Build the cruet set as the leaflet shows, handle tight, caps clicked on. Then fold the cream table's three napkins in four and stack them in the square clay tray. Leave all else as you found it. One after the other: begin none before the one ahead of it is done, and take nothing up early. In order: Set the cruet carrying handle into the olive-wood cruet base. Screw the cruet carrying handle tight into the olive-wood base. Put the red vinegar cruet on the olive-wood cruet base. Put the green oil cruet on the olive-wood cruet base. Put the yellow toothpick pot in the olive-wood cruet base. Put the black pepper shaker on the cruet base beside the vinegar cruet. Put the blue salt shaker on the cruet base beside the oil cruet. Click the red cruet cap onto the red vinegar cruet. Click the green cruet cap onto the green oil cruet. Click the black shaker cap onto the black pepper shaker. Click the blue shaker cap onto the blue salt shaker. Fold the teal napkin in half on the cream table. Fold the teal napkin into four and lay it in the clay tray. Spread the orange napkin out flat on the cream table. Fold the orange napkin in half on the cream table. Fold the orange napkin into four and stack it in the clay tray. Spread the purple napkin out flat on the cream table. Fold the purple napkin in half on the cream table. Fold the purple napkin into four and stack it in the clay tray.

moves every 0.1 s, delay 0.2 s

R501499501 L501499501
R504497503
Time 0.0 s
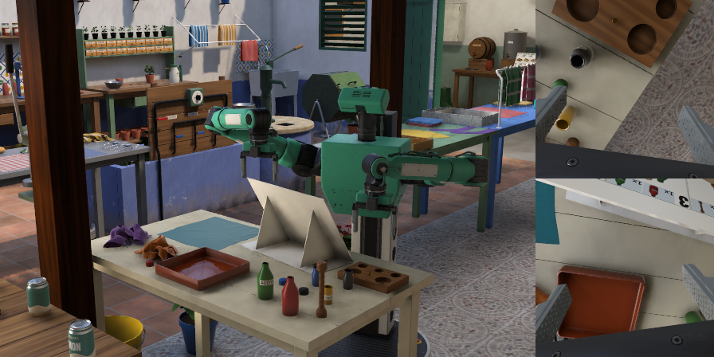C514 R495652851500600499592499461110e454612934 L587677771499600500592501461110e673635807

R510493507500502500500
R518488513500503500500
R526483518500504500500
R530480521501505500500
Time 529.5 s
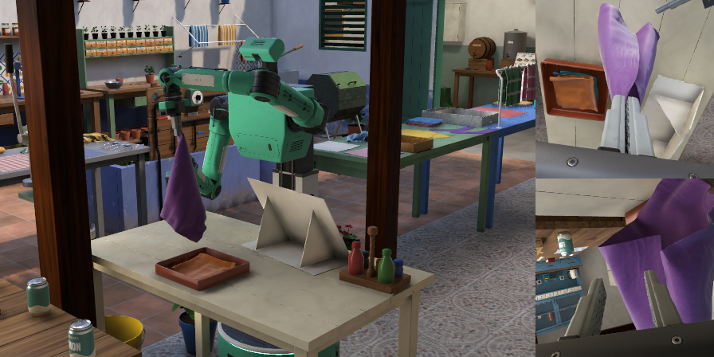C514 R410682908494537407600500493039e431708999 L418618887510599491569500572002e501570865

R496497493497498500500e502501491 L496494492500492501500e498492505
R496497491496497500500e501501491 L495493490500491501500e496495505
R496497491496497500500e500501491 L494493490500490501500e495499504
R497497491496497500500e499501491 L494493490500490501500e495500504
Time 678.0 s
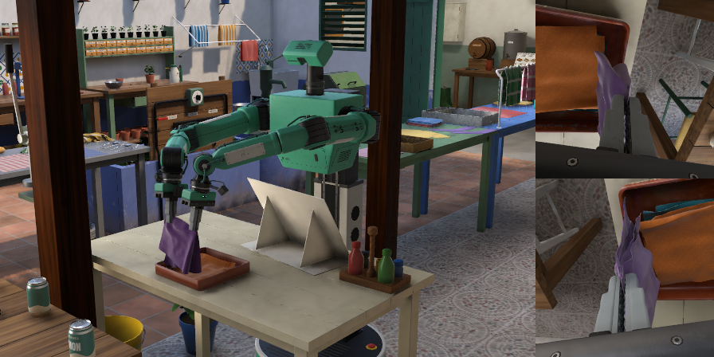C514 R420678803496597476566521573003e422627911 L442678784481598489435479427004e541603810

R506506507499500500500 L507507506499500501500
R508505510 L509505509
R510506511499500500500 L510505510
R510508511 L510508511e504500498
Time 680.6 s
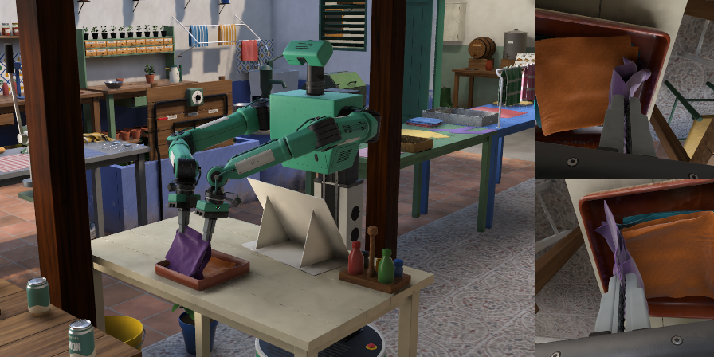C514 R429689813495596474565523573003e417634919 L450689794479597488435477428004e549603805

R485482483501500499500 L485483483501500499500
R484485483 L485486483
R487491486 L487491486
R490495490 L490495489
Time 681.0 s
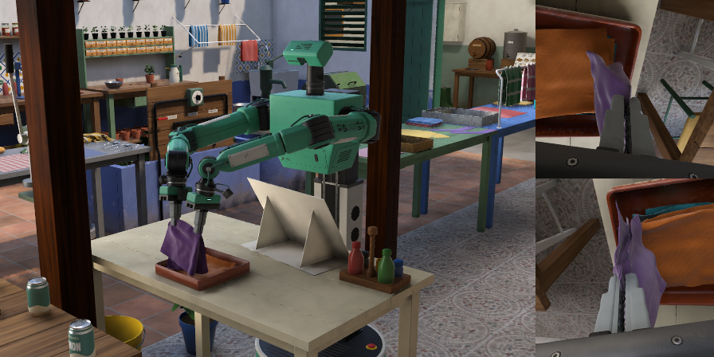C514 R423681806496597475565521573003e421629913 L444680787481597489435479427004e544602808

R494499494 L494500494
R498502497 L498503497
R500502499
hold
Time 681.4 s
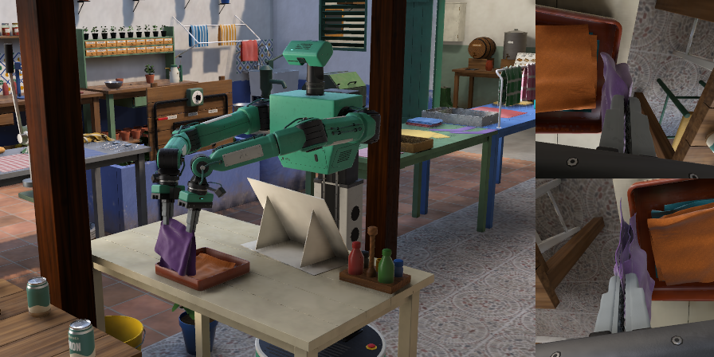C514 R418679801496597475565521573003e424627908 L440679782481598489435479427004e539605811

hold
hold
L501499501
hold
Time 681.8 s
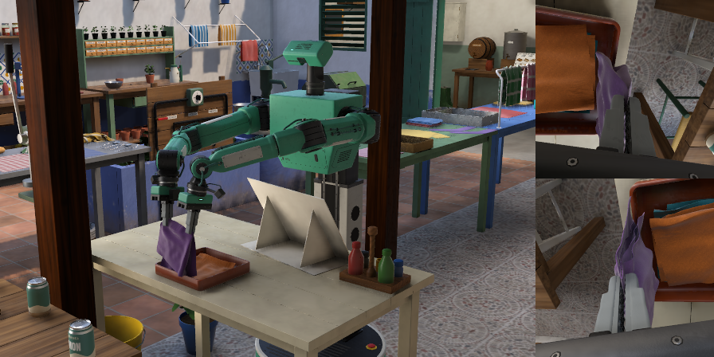C514 R418680800496597475565521573003e425627907 L439679781481597489435479427004e538606812

hold
hold
hold
hold
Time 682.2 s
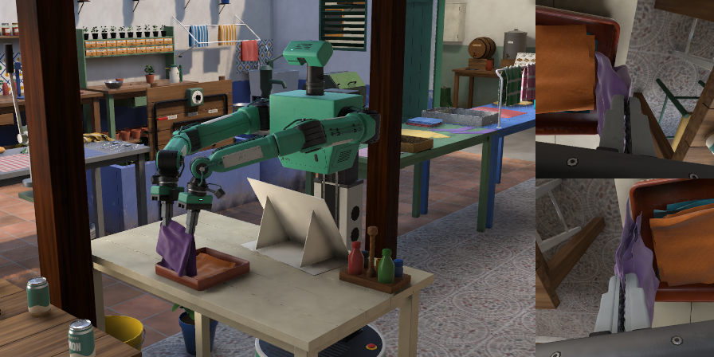C514 R418680800496597475565521573003e425627907 L439680781481597489435479427004e538606812

hold
hold
hold
hold
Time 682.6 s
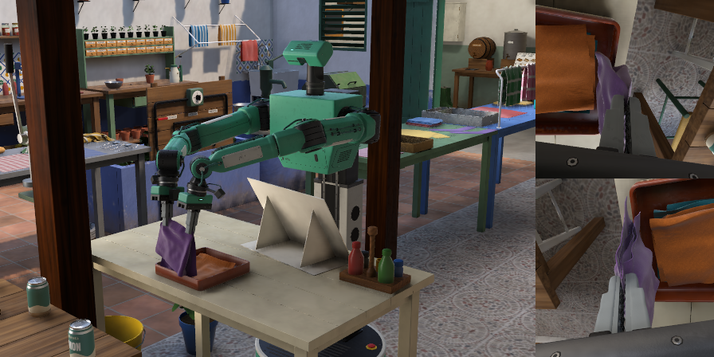C514 R418680800496597475565521573003e425627907 L439680781481597489435479427004e538606812

R501500502
R503504503 L502503503
R504507505500501500500 L503508504
R506508507 L506509506
R508508509 L508508508
R511506511 L511506511501500500500
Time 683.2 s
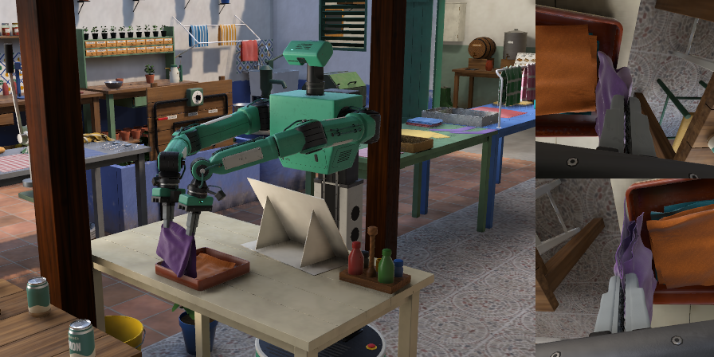C514 R418682801496597475566521572003e424628908 L439682782481597489435479427004e539606811

R512504513 L513504513e507498495
R514503515 L515502515499500500500e511494494
R515503516499499501500 L515502517498500501500e510492494
R515504517 L516504517e512494494
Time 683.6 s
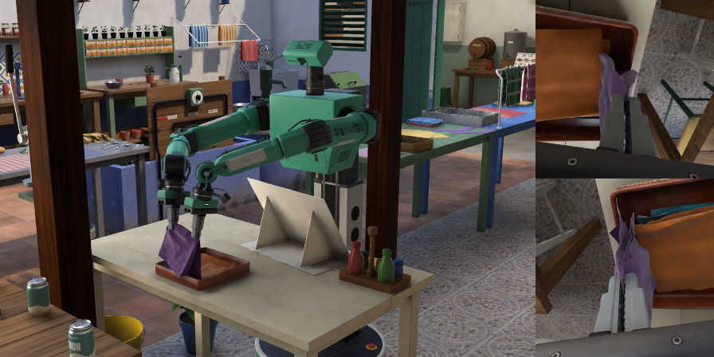C514 R423685806496597475566521572003e422630912 L444685786481598489435479427004e542606809

R515504517 L516504516e510495495
R515506516499500500500 L515506516500500500500
R514506515499500501500 L514506515499500501500
R512506513 L513506513
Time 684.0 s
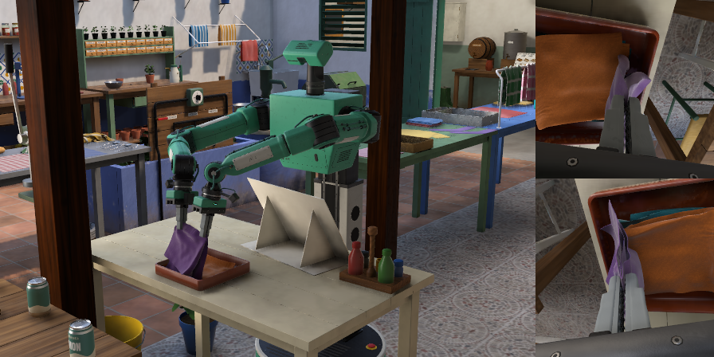C514 R429687812495596474565523573003e418632918 L450687793480597487435477428004e548601806

R510505511 L510505511
R506504506 L506503506
R503501503 L503501503
R501499501
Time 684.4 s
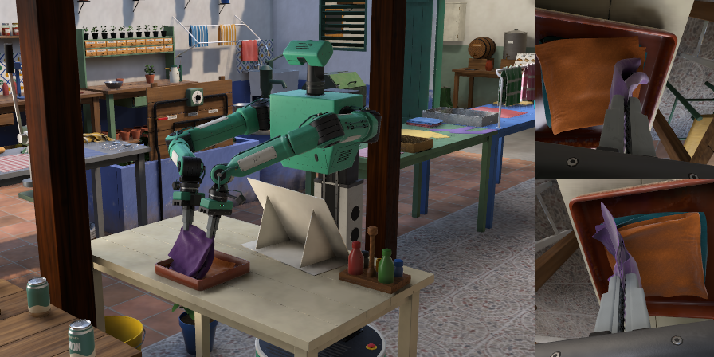C514 R433689817494596473565524572003e415635923 L454689798479597487435476428004e552600804

hold
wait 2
R503502502499501500500 L503502503
R505507505 L505507505
R508512508 L508512508
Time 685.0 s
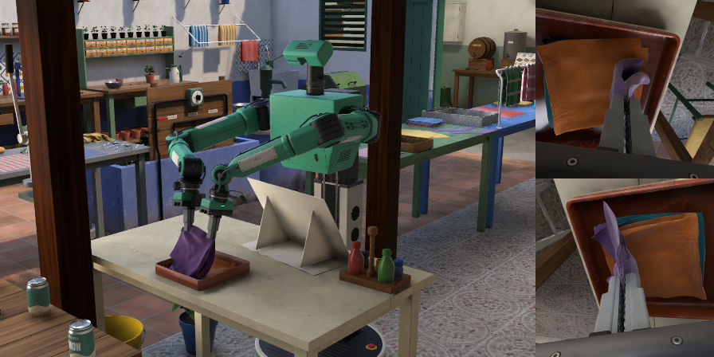C514 R433690817494596473565524572003e415635923 L454690798479597487435476428004e552600804

R509515510 L510515511
R511518512499500501500e499508506 L512518513499500501500e501505499
R513520514e499509507 L513520514e501505499
R513520514499500501500e500510507 L513520514499500501500e502507500
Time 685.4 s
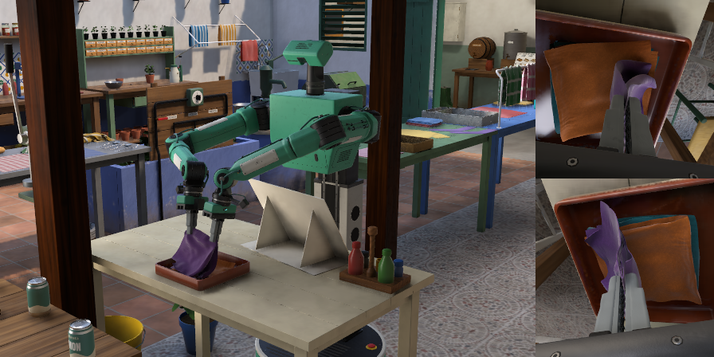C514 R436694820494596472565525572003e415638925 L457694801479597487435476428004e553601804

R513521514 L513521514e500510499
R512521513499500501500 L513520513499500501500e501508499
R511518512499500501500 L512518512e505513497
R510517511499500501500 L510516511499500501500e506520496
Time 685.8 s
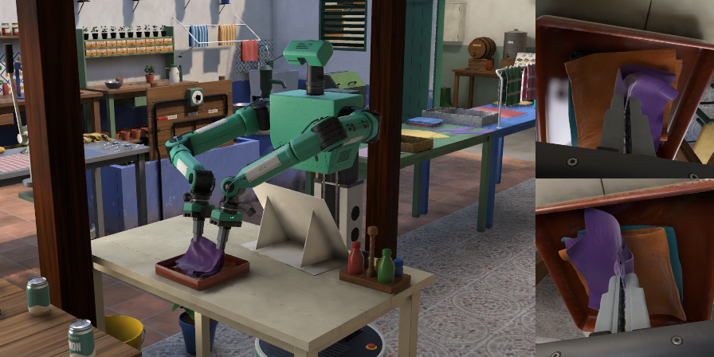C514 R441703825493596471565526571003e414641929 L462703807478596485436474428004e554603803

R510515510 L509515510e505518497
R508512508 L508512509
R506509507 L506509507
R504506505 L504506504
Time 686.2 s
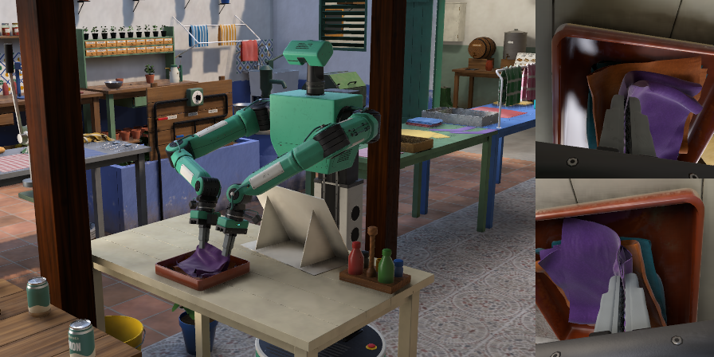C514 R445711830492595470565528571003e414646931 L466711811477596484436472428004e556609802

R502504503 L503504503
hold
R501500501
L501499501
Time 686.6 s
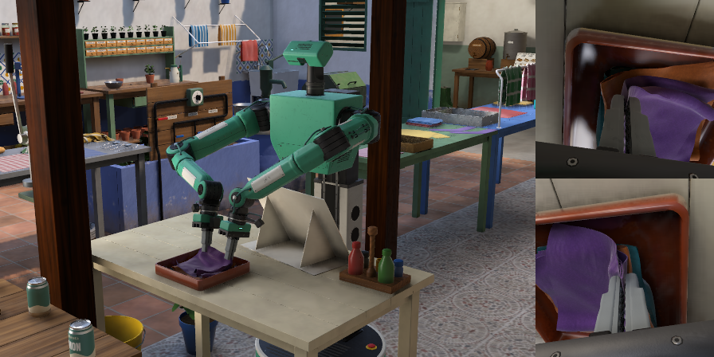C514 R446714831492595470565528571003e414648932 L467714813477596484436472428004e556611802

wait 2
R501497501500500500510
R501496501500500500523
R501495502
R502495503
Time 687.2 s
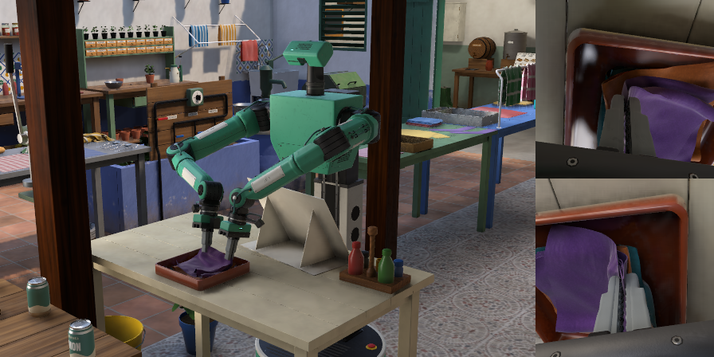C514 R446714832492595470565528571012e414648933 L467714813477596484436473428004e556611802

R504493504
R505491504
R505487505
R505484505
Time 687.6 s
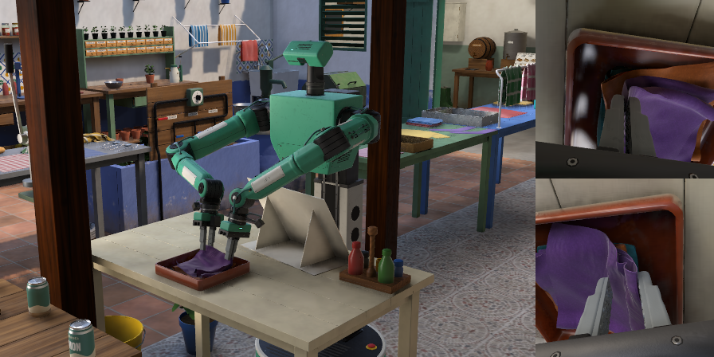C514 R447712833492595470565528571026e414647933 L467714813477596484436473428004e556611802

R502483505
R499485506
R494483506
R489481506500499500503e494487505
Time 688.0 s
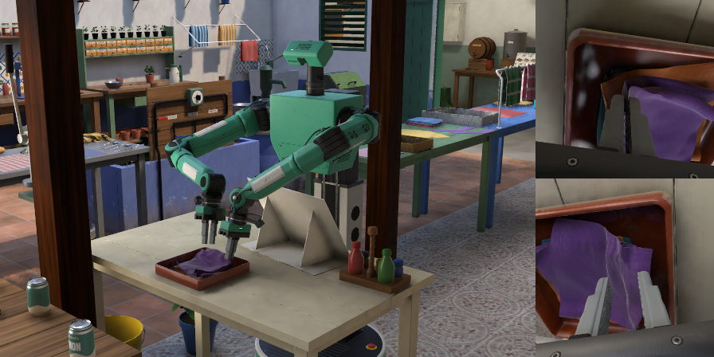C514 R448707834492595470565528571026e413645934 L467714813477596484436473428004e556611802

R484481503501496499500
R480484501502493499500
R477487499503492498500 L501500501
R476488497503492498500
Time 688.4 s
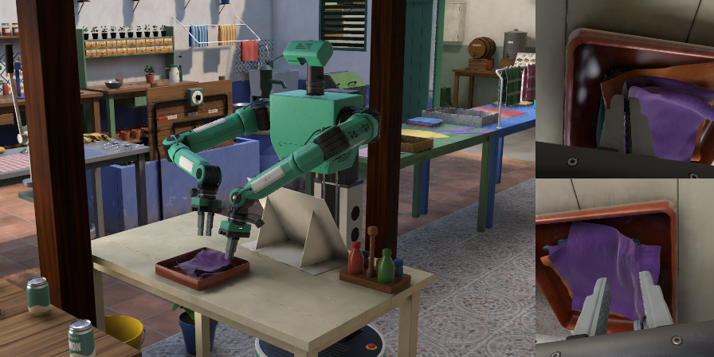C514 R444700836493595470563527573029e410640937 L467714813477596484436473428004e556611802

R477490497503493498500
R479492498502494499500
R484493499501495499500
R490495499
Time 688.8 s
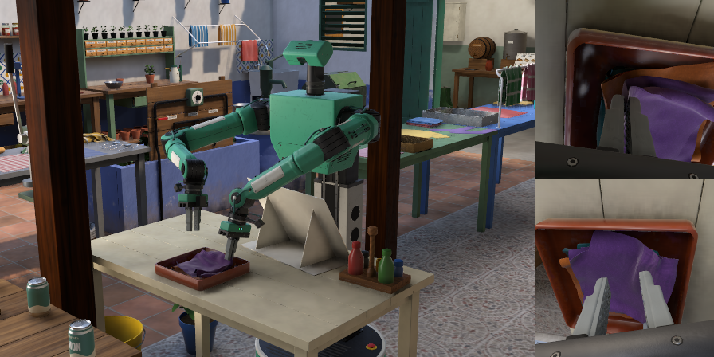C514 R434695835499597474555522580029e408636938 L467714813477596484436473428004e556611802

R496497500500498500500
hold
hold
R501499500
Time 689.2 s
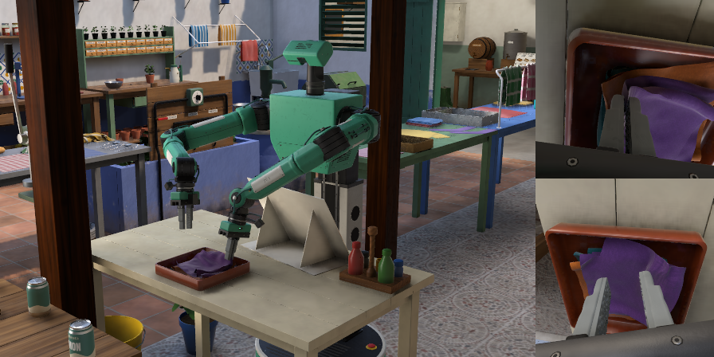C514 R429693834501597475552521583029e408635939 L467714813477596484436473428004e556611802

R500499500501501500500
R500502499
R499505497502502499503
R498510494504504499500
R497512492505505499500
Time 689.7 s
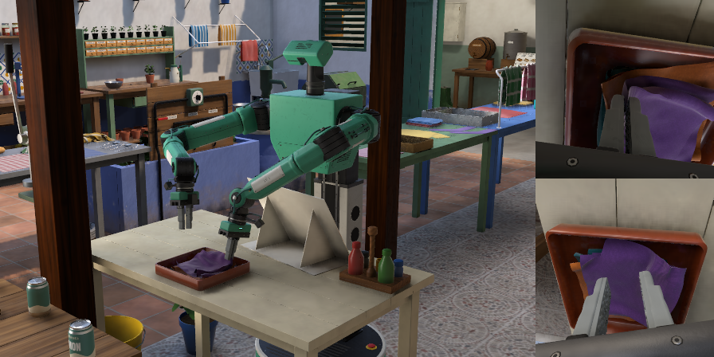C514 R429694834501597476551520583029e408635938 L467714813477596484436473428004e556611802

R498514491505506499500
R497514491505506499500
R496515491505506499500
R496515490505506499500
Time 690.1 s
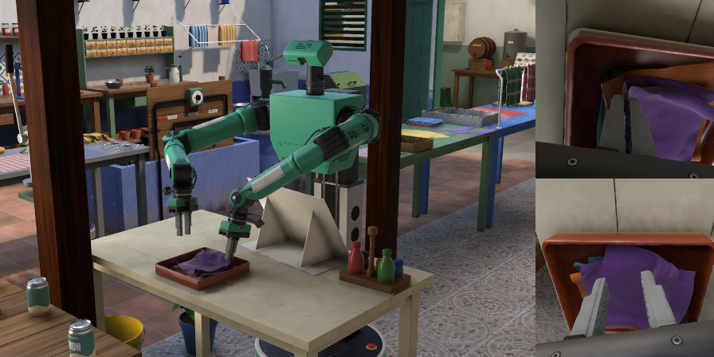C514 R427699831501598482557514581032e411637932 L467714813477596484436473428004e556611802

R497513491505505499500
R497511493505504499500
R498508495503504499500
R499506496502503500500
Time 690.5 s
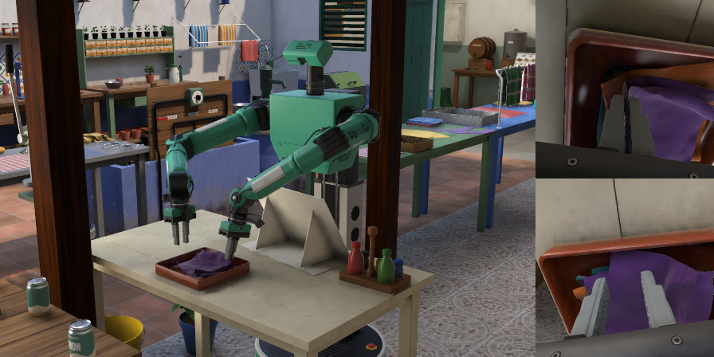C514 R425705826502599490564507577032e416639924 L467714813477596484436473428004e556611802

hold
hold
hold
R500502500500500500500
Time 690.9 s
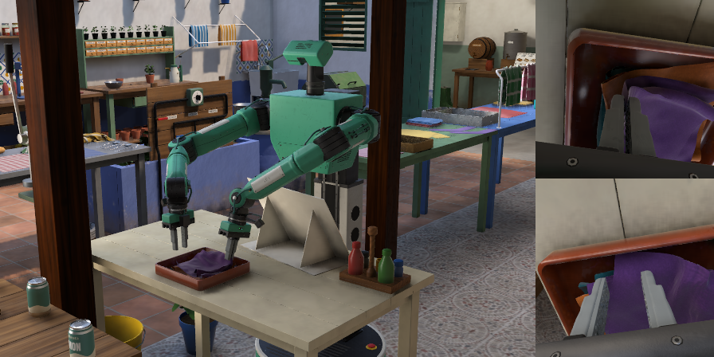C514 R425708824503600493567503574032e418640921 L467714813477596484436473428004e556611802

R500505499501500500497
R500509498
R499512498502500500500
R498513498502500500500
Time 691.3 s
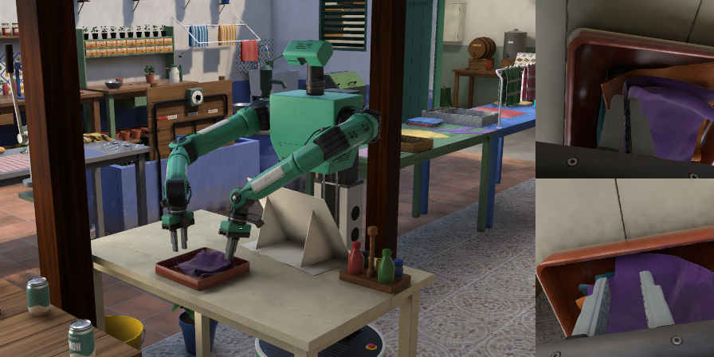C514 R424710824503600494567502574029e419641920 L467714813477596484436473428004e556611802

R499511498502500500500
R499508498
R500505499501500500497
hold
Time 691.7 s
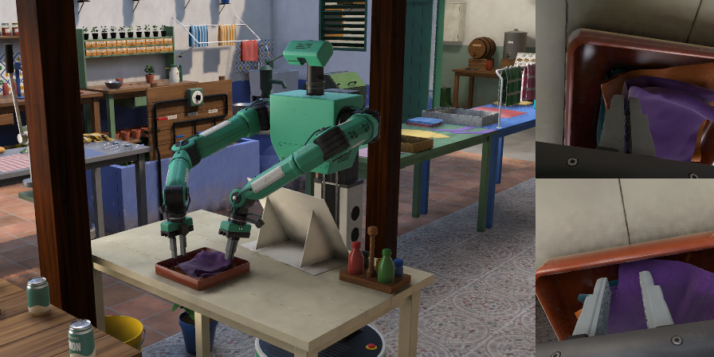C514 R423715823503600497567500574029e422643917 L467714813477596484436473428004e556611802

R501500500
hold
hold
hold
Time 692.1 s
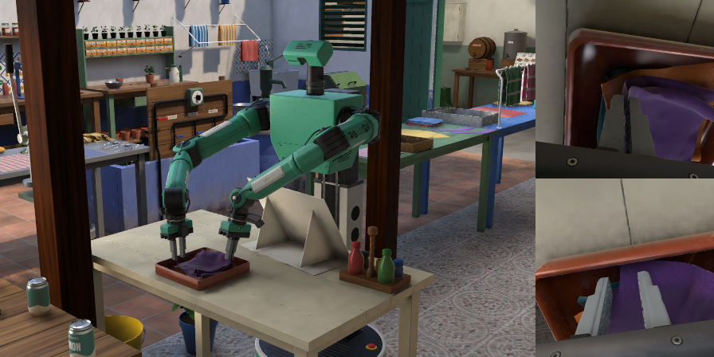C514 R423717822503600498567499574026e423643915 L467714813477596484436473428004e556611802

hold
R500500501
R500502501
R501504501
R501504501
R501504501
R501505501
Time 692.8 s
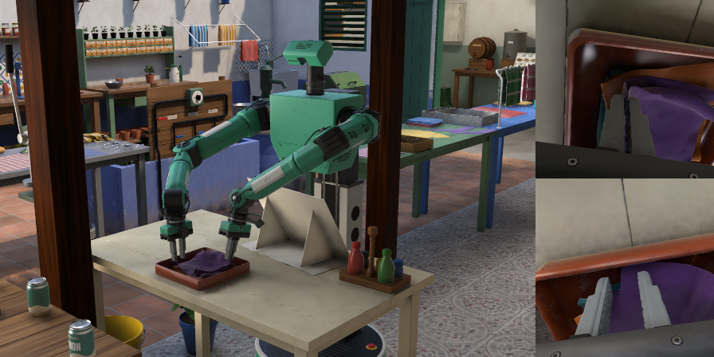C514 R423718822503600498567499574026e424644915 L467714813477596484436473428004e556611802

R501505501
R501505502
R501504501499499501500
R501504501
